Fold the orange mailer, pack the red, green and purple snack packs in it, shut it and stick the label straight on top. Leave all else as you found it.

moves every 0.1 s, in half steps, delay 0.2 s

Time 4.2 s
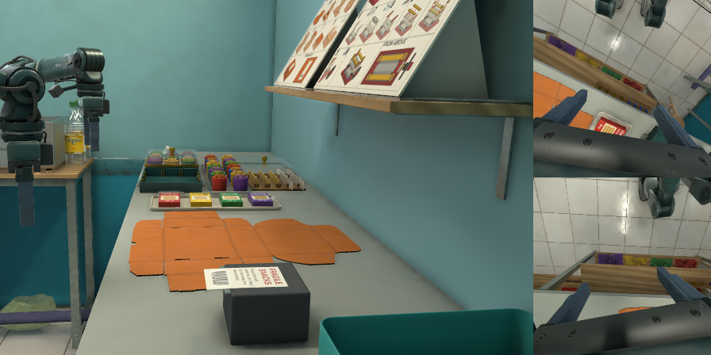C511 R399564460500600500456500590110e348508406 L389550574500600500456500590110e327507617

hold
B501499499
B504495496
B509489492
B514483488
B518477484
B521473481
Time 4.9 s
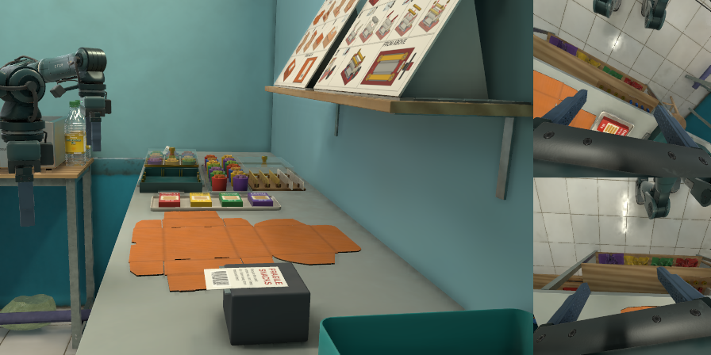C511 R400564458500600500457500590110e349508404 L391550572500600500457500590110e331507615

B523469478
B526466476
B528464474
B529463473
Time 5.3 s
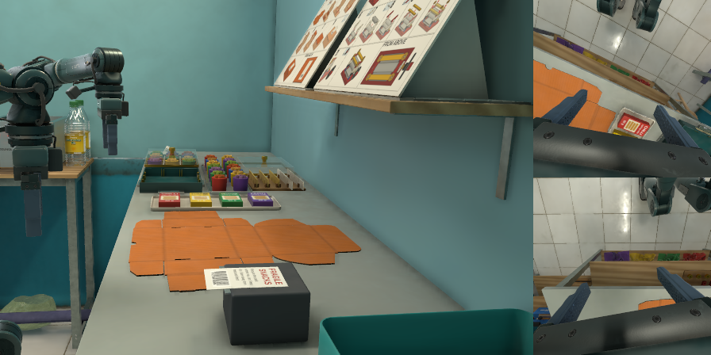C511 R411564444500600500463500593110e357508391 L409550558500600500463500593110e354507603

B529462472
B529462473
B528463474
B527465475
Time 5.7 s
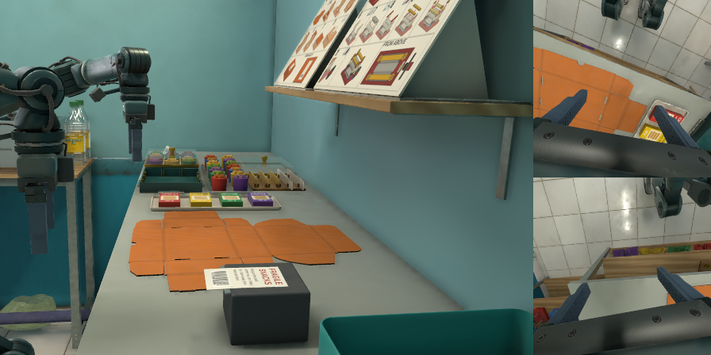C511 R422564424500600500470500595110e364508376 L429550539500600500470500595110e378507588

B525468477
B522472480
B518476483
B514481486
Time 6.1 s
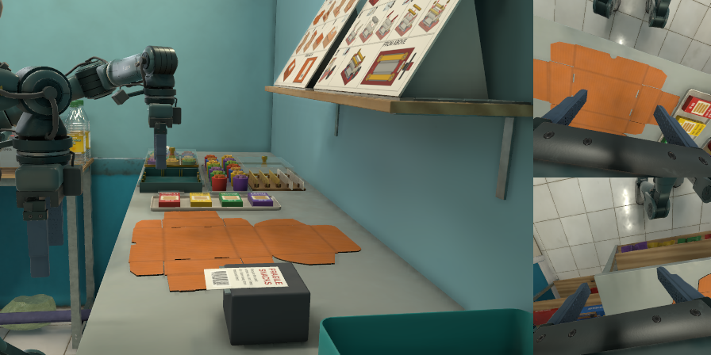C511 R431564406500600500477500597110e370508363 L447550520500600500477500597110e398507573

B510487490
B506493495
hold
hold
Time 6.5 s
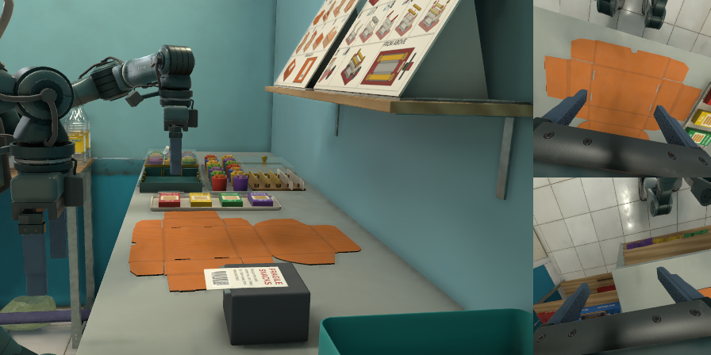C511 R435564397500600500480500598110e371508358 L454550510500600500480500598110e406507567

hold
hold
hold
R500498500 L500498500
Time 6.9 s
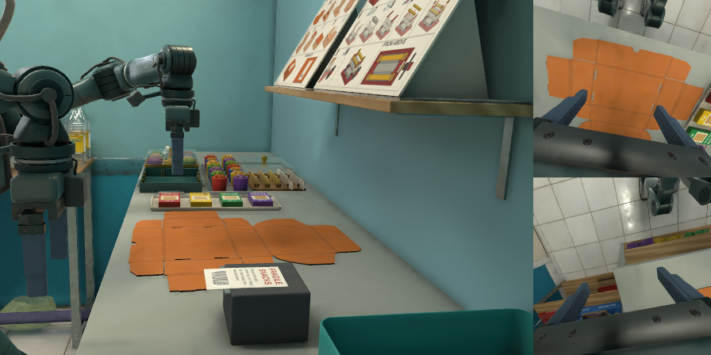C511 R435564397500600500480500598110e372508357 L455550510500600500481500598110e406507566

R500486500e500486500 L500486500e500486500
R500468500e500468500 L500468500e500468500
R500454500e500456500 L500454500e500456500
R500448500e500454500 L500448500e499452497
R500450500e500454500 L500450500e499454497
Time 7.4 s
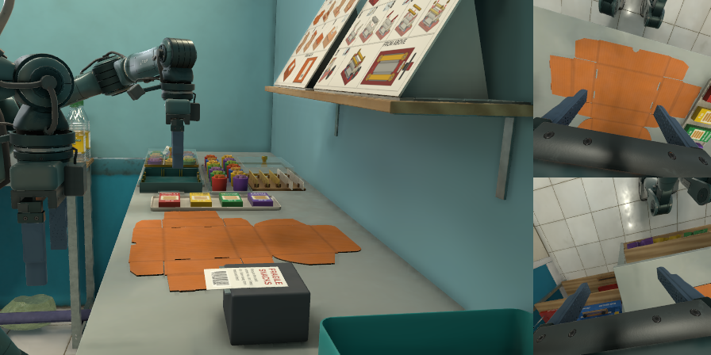C511 R435559397500600500480500598110e372505357 L455545510500600500481500598110e407504566

R500454500e500456500 L500454500e500456500
R500460500e500458500 L500460500e500458500
R500472500e501464498 L500472500e501464503
hold
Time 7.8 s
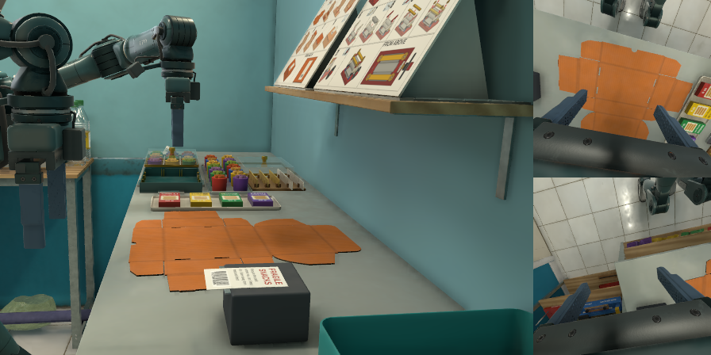C511 R435548397500600500481500598110e372493357 L455534509500600500480500598110e406492566

hold
hold
hold
hold
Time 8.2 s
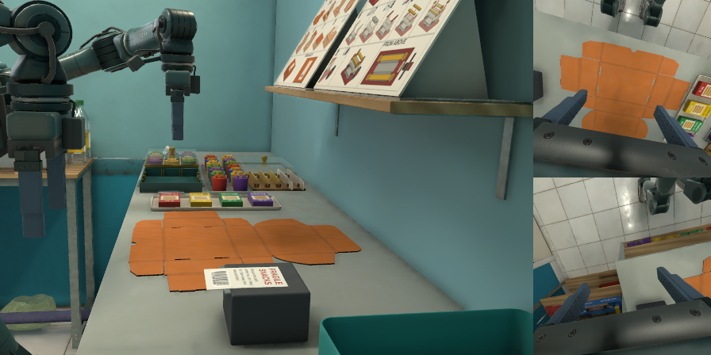C511 R435547397500600500480500598110e372491357 L455533510500600500480500598110e407489566

hold
R504500499501498498500
R510502501499496496500
R518506502499494489500
R528508505499490485500
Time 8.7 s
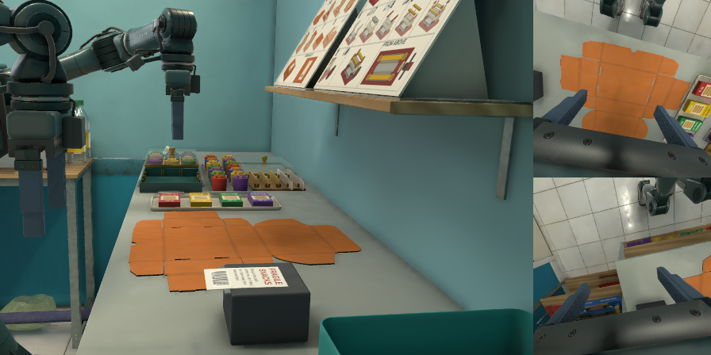C511 R436547397501600500480500598110e372491357 L455532509500600500481500598110e407489566

R538508507500486481500e503508497
R547508510500482475500e505510498
R555506512498478470500e504514495
R562504517498474463500e506518496
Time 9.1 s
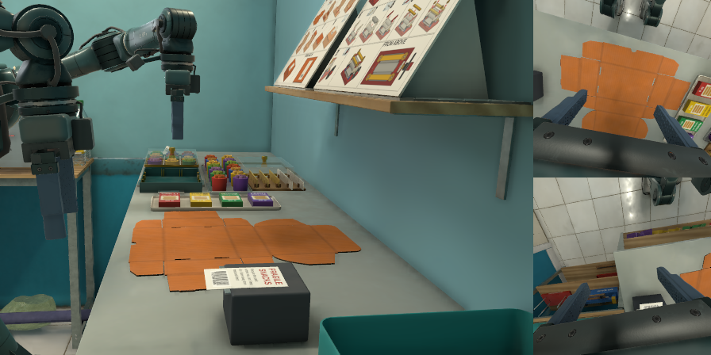C511 R441548398510599500473502596110e373493357 L455532509500600500481500598110e407489566

R568500523497468459500e504524493
R572492531497464454500e508526494
R576482538495460452500e510526495
R574474549493456447500e510528495
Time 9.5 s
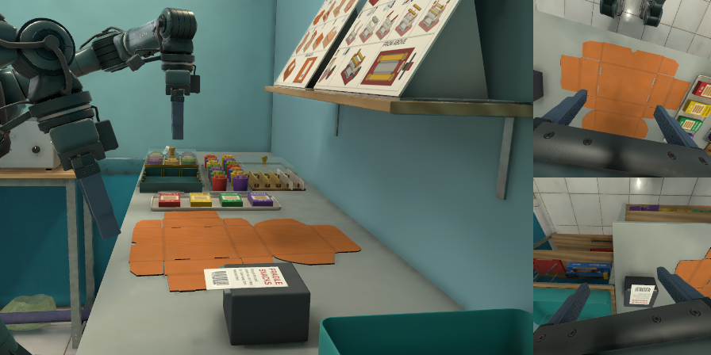C511 R456549402538592504455515588110e374498355 L455532509500600500481500598110e407489566

R571464558491452440500e508534494
R563452570490448435500e511534498
R552440583487444432500e510536495
R536434593484440429500e513536498
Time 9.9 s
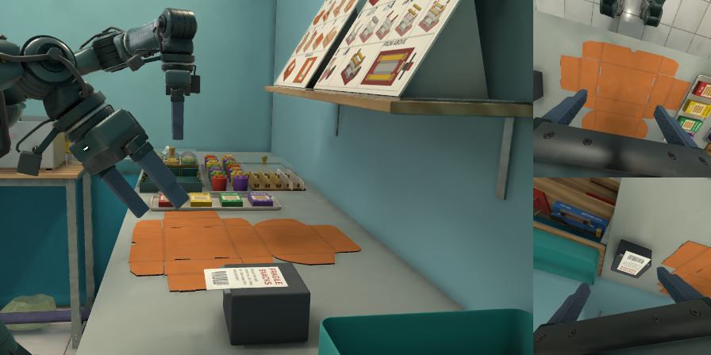C511 R471543413568571517440540569110e377505354 L455532509500600500481500598110e407489566

R515436598482440428500e510534497
R494448597480440430500
R473464597477440431500
R454478596475440432500
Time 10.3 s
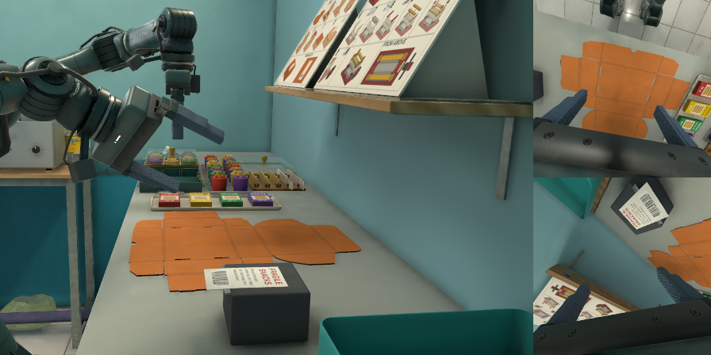C511 R477531429582540540445572541110e379510354 L455532509500600500481500598110e407489566

R438486595473440432500
R438488576468446426500
R457488546463456418500
R478490520456466411500
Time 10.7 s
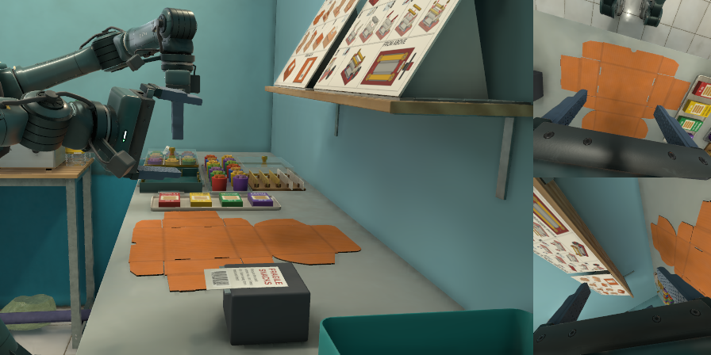C511 R466525452568508573484599504110e380520354 L455532509500600500480500598110e407490566

R489496507452474405500
R492514504449478407500e502550505
R492532499449480409500e503552510
R494552494446482412500e499546508
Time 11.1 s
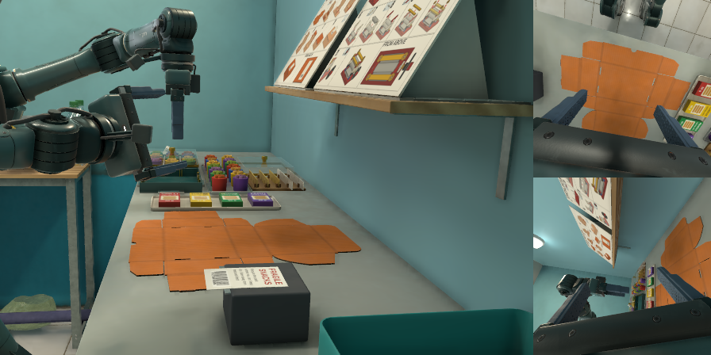C511 R461524456549496587549584476110e382527355 L455532509500600500481500598110e406490566

R494566492442480415500e503542510
R495574490440478421500e503540510
R479576495438468422500e505534510
R446562505437454424500e504516506
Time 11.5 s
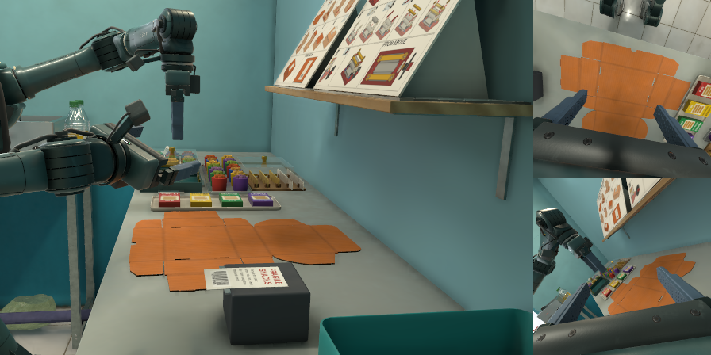C511 R460533455538502593587533464110e382535356 L455533510500600500481500598110e407489566

R420542511438442433500e508496501
R412532504440438439500e513486500
R420534487442438446500e513484500
R432536470445442452500e509486499
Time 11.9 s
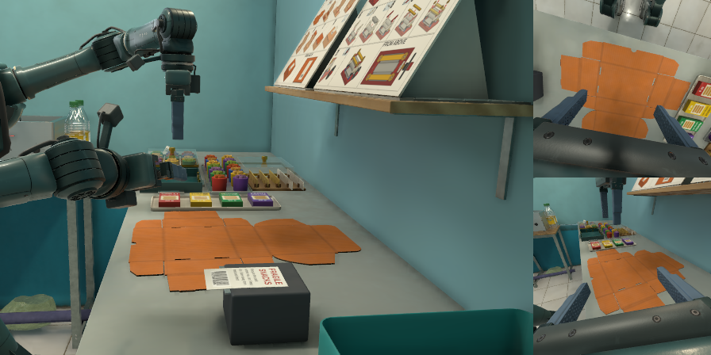C511 R448546456513533594593464500110e383538357 L455532509500600500481500598110e407489566

R447536459445446458500e513486500
R458534450447452463500e512488502
R471528444450456466500e508492501
R478522440453462471500e506492500
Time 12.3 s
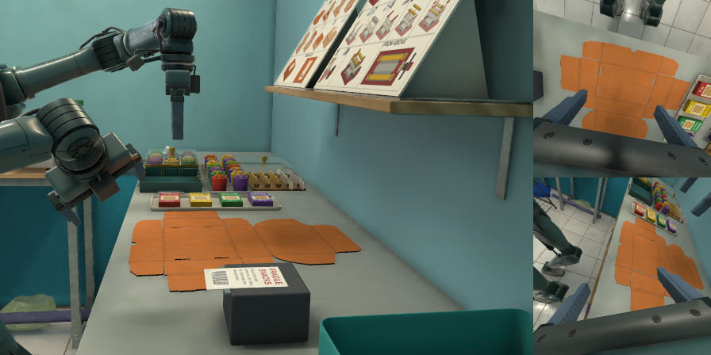C511 R435554449496567574566446552110e385535357 L455532509500600500481500598110e407489566

R485516438456466474500e504490499
R490512442458470479500e503490497
R493506445463476483500e503494499
R496502450467480485500e504496501
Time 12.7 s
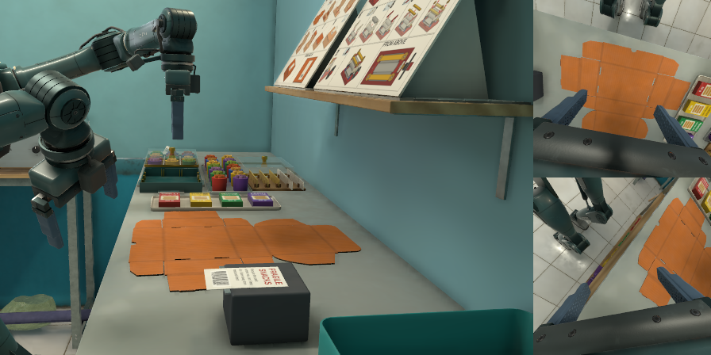C511 R431558437496588547537458583110e386532357 L455532509500600500481500598110e407489566

R498500455472482488500
R500498462477486492500
R500496470481490494500
R499496478485494495500
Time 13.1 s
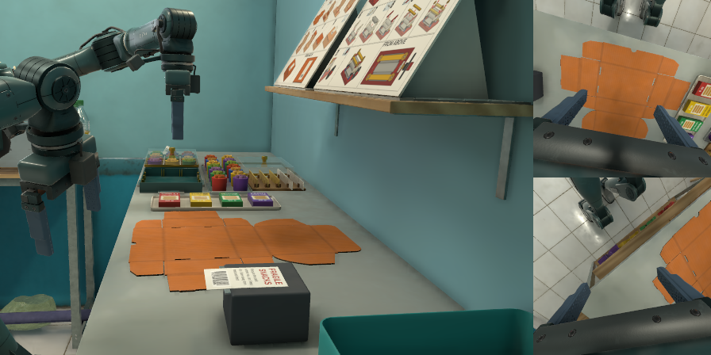C511 R431559427501597526520475595110e387531357 L455532509500600500481500598110e407489566

R500498487491496497500
R500500494
Re500506500
hold
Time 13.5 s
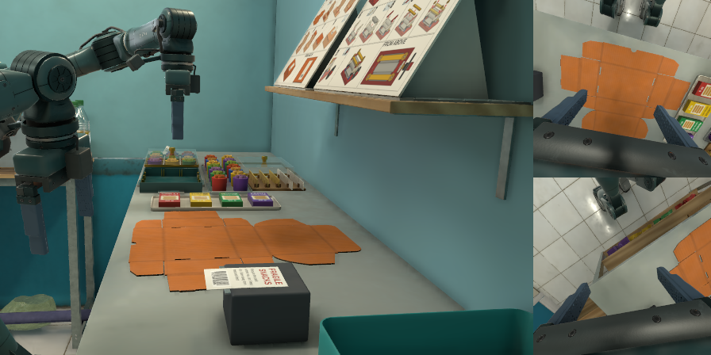C511 R431558423503599517516483597110e387530357 L455532509500600500480500598110e407489566

hold
R502502507500502500465 L502502501500498500460
R505518540506512500500e526528517 L506518506497486503460
R510536575511522499500e546548533 L513536511492472506460
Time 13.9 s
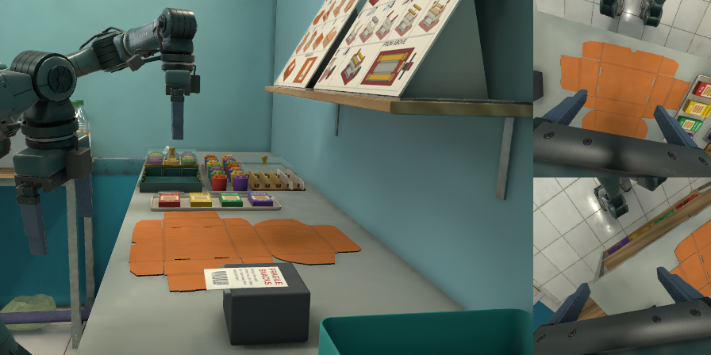C511 R431558423503599517516483597110e388532357 L455532509500600500480500598110e407490566

R514544596513528500500e557564545 L518544515489466507460
R513546599513530500500 L518544515489464507460
R511544599515530499500 L516544514489464507460
R506544599515530499500 L517544512489464507463
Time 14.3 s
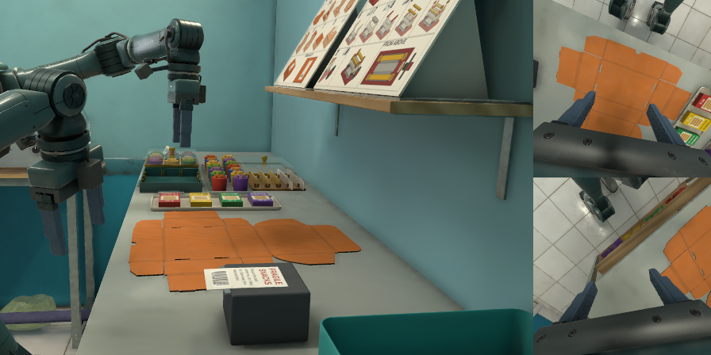C511 R433565438506597523531476592077e398544366 L458539512496600494462504592076e407495569

R501544596515532499500 L517542512489464507500
R496542592515534499500 L516542514490466505500
R490538585515534499500 L516542514490466505500
R485534581517534499500e502558556 L519544513489464507500
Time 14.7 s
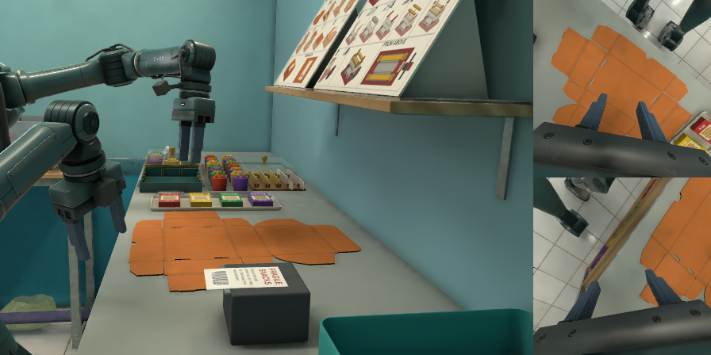C511 R434574459512594531550467580075e405557378 L461548514494599485439508579040e408501573

R479534575517534499500e492558554 L519544513489464507500
R476532570515534499500e488556553 L519542513489466507500
R473530567515534499500 L519542513489466507500
R470528564515534499500 L519544513491464508500
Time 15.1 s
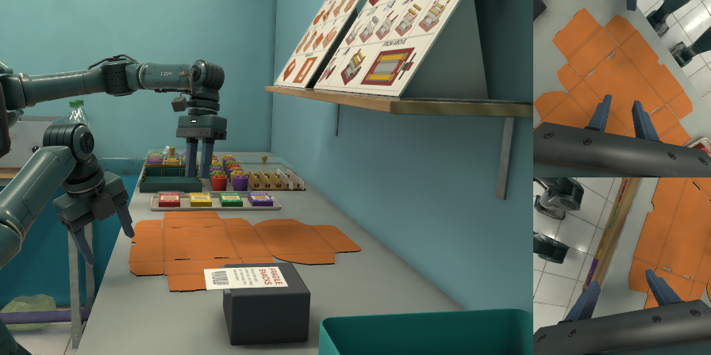C511 R431581474520591538566459563075e406566387 L465557517494597477422510562035e408505575

R468528563516534497500 L519542513492464506500
R469526561516534497500 L519542513490464505500
R469526561517532499500 L520542515490466505500
R471526555515530499500e492522542 L520542515489466507500
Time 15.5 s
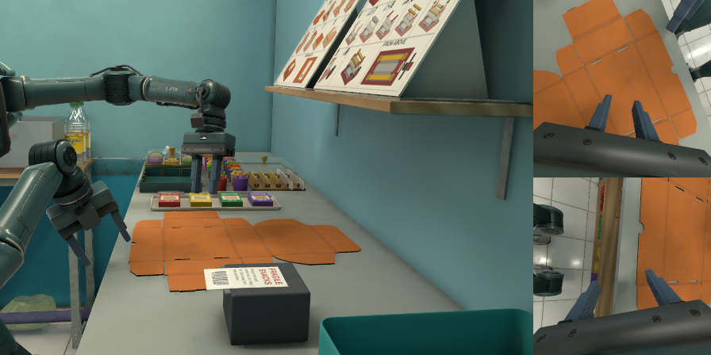C511 R424587489531585542580452537075e400579402 L469566520497595468407509537035e407512578

R482518534509520499500e509504522 L519542513489464507500
Re511496506 L521544513489464507500
R499500502 L521544513490466505500
L521542513490466505500
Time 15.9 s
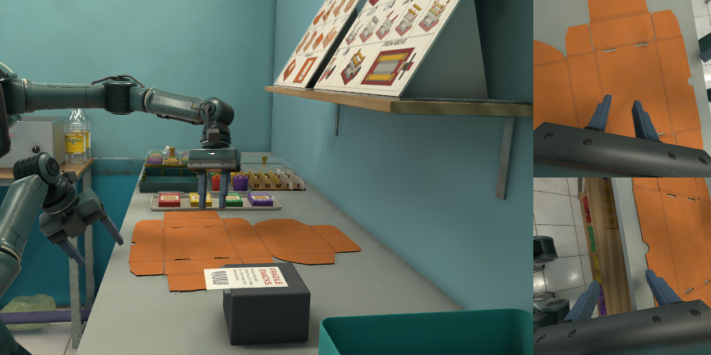C511 R419591498539581543584450519075e399582407 L473574522501592461401507514035e406517580

R500500500 L520542515491464508500
L519540513491466508500
L512526508494478504500
hold
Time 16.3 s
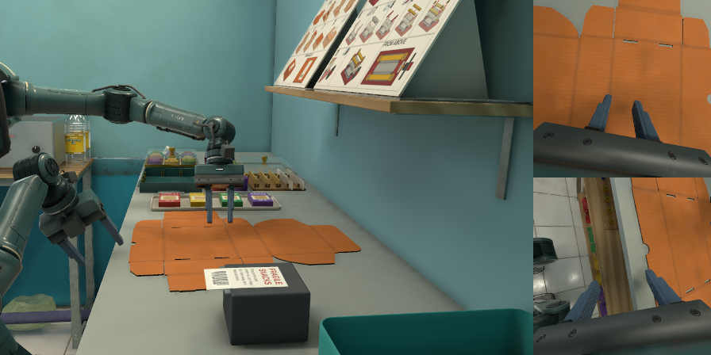C511 R419591499539581543584450518075e400582408 L477583525507589456401502488035e406523581

hold
hold
L500512500
L501524498
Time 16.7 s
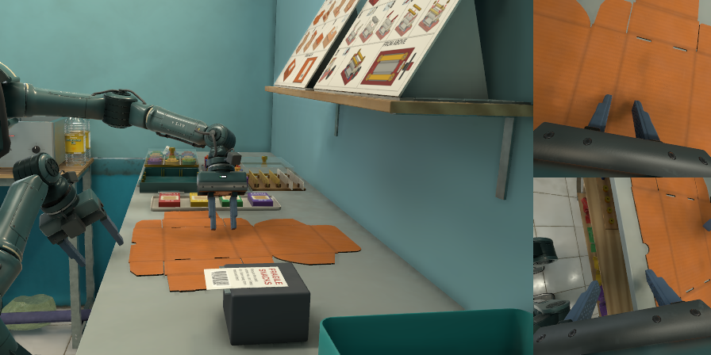C511 R419591498539581543584450518075e400582408 L479587526509588454402499479035e405525581

L501532498
L500528500
L498524499
L496524499
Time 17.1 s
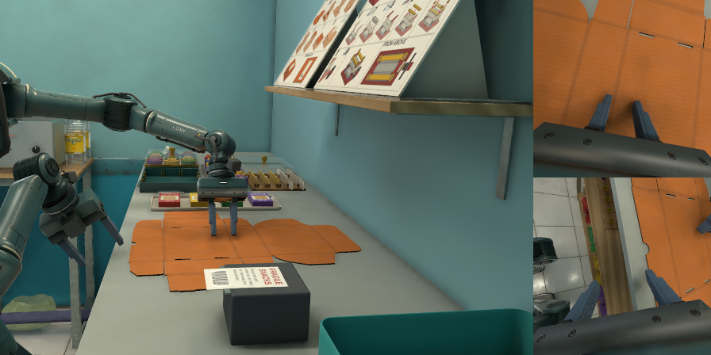C511 R419591498539581543584450518075e400582408 L479590526510588454402500479035e406527580

L482524483e496498505
L465524467
L451524452
L447524450
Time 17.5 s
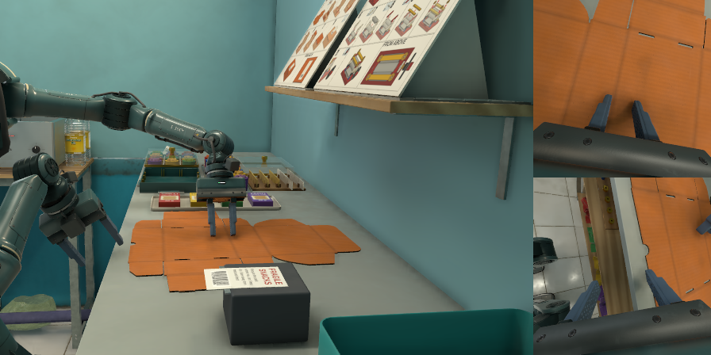C511 R419591498539581543584450518075e400581407 L478590525511588454402501478034e405527581

L447524450499502502500
L447524450
L447524450
L450524453
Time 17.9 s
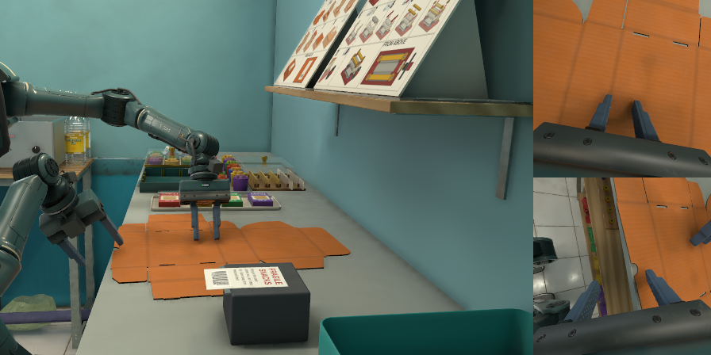C511 R419591498539581543584450518075e400581407 L468590515511588454402501479034e403524584

L465524467
hold
L488524492
hold
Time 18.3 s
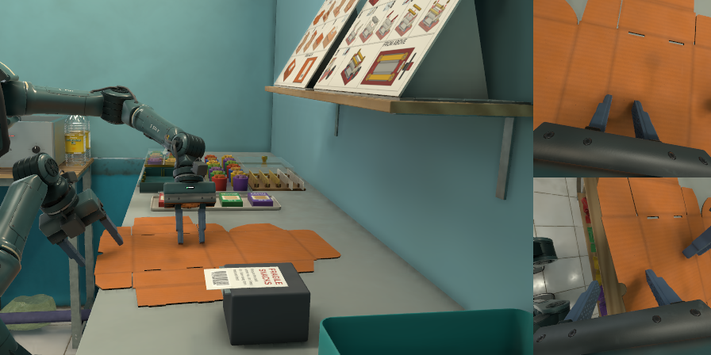C511 R419591498539581543584450518075e400581407 L463590510511588454402501479034e403523585

R506500500
R530506498500496500500 L491520495
R551508494500492500500 L492518493
R544494496502492501500
R521472501
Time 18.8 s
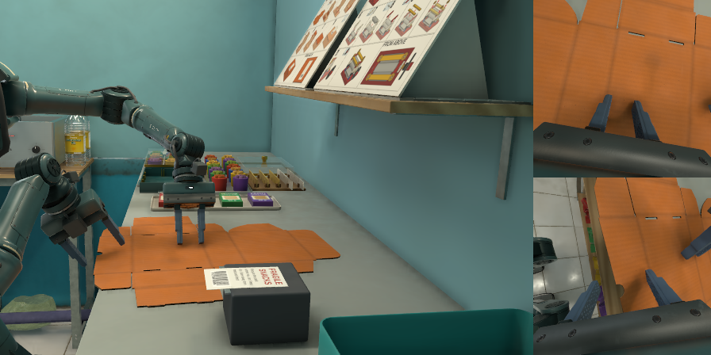C511 R421592498539581544584449519075e400581407 L463590510511588454402501479034e403523585

R509458503 L491516495
R511454504
R520452505
R529448508500502500494e540476524
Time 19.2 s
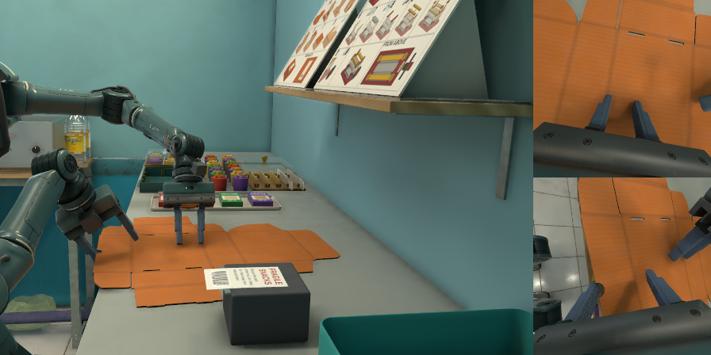C511 R427586498537581545584450522076e406577407 L463590510511588454402501479034e403523585

R540452512e543472523
R548460514501500498480e537474521
R549476512
R549488512501502498480
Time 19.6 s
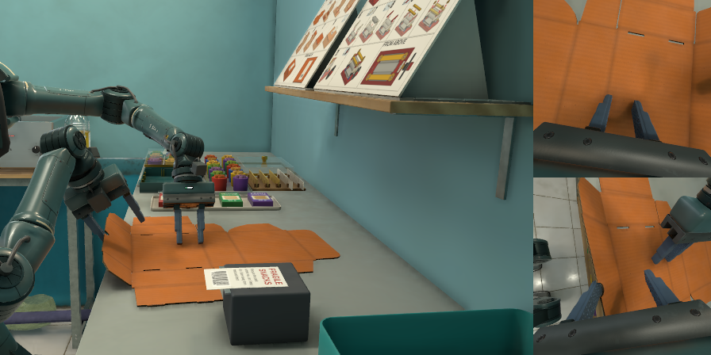C511 R431578499536582545584451522071e412573410 L463590509511588454402501479034e403523585

R547502510
R547514512501500498480
R544530509
R538540507500500500483
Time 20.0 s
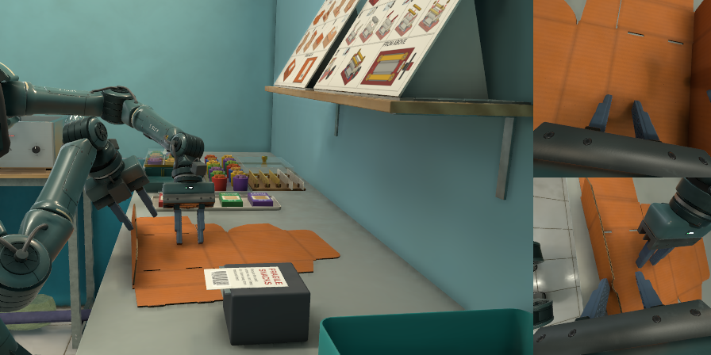C511 R440575502536582545584451522043e416570413 L463590509511588454402501479034e403523585

R528544505499502508500
R520542503497502514493
R520546503495502513500
R518550502
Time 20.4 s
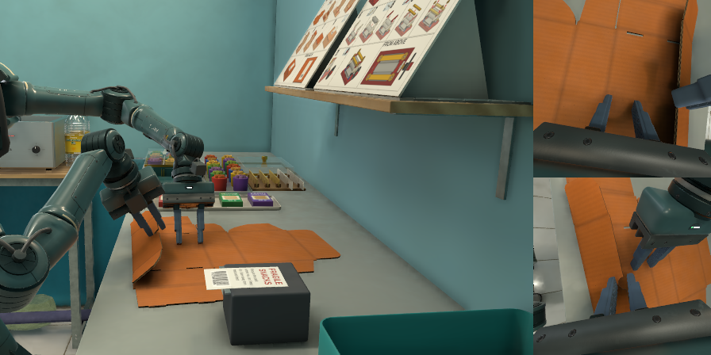C511 R446580503533583545586454523014e416570413 L462590509511588454402501479034e403523585

R515546501
R513544500496502501500
R513542500
hold
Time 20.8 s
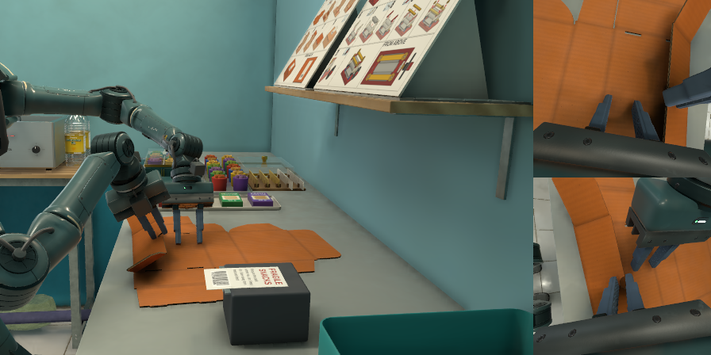C511 R447582504530584545587457523013e416570413 L462590509511588454402501479034e403523585

hold
hold
hold
hold
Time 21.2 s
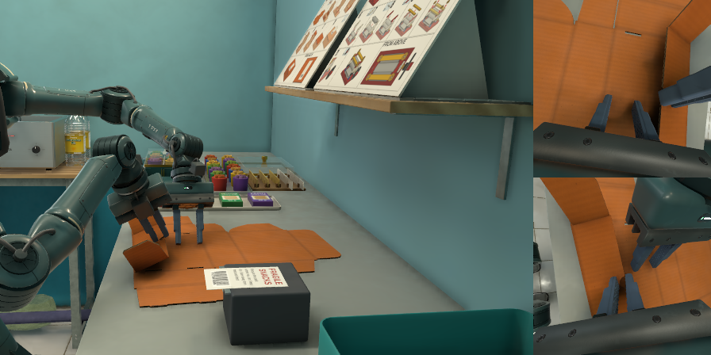C511 R448584504530585544587457523013e416570413 L462590509511588454402501479034e403523585

hold
hold
hold
R505520498 L503474516499498502500
